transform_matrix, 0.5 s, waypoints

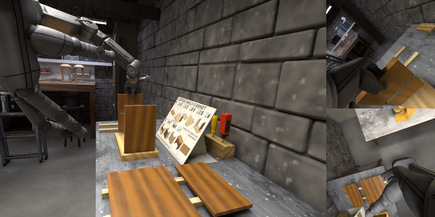R 379 -381 380, 77 48 -42, -36 -22 -91, 81, tips 13 -10 103, 18 89 104, 3 90 105, -11 90 102, -24 88 86. L 548 483 258, -6 2 -100, -2 -100 -2, 11, tips 13 -29 103, 18 -53 105, 3 -52 106, -11 -52 102, -23 -68 92. Base. Camera 394 -615 406, 30 93 -19, 95 -30 5
right matrix: 0.526 -0.358 0.771 0.379 -0.850 -0.221 0.477 -0.381 0.000 -0.907 -0.421 0.380; gripper: 0.081; thumb: 0.013 -0.010 0.103; index: 0.018 0.089 0.104; middle: 0.003 0.090 0.105; ring: -0.011 0.090 0.102; little: -0.024 0.088 0.086
left matrix: 0.998 -0.023 -0.057 0.548 -0.021 -1.000 0.022 0.483 -0.057 -0.020 -0.998 0.258; gripper: 0.011; thumb: 0.013 -0.029 0.103; index: 0.018 -0.053 0.105; middle: 0.003 -0.052 0.106; ring: -0.011 -0.052 0.102; little: -0.023 -0.068 0.092
base: 0.000 0.000 0.000

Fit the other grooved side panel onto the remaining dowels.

right matrix: 0.526 -0.358 0.771 0.379 -0.850 -0.223 0.477 -0.381 0.001 -0.907 -0.421 0.380
left matrix: 0.998 -0.023 -0.057 0.548 -0.022 -1.000 0.022 0.483 -0.058 -0.020 -0.998 0.253; gripper: 0.000; thumb: 0.013 -0.048 0.096; index: 0.017 -0.043 0.103; middle: 0.004 -0.044 0.103; ring: -0.011 -0.051 0.102
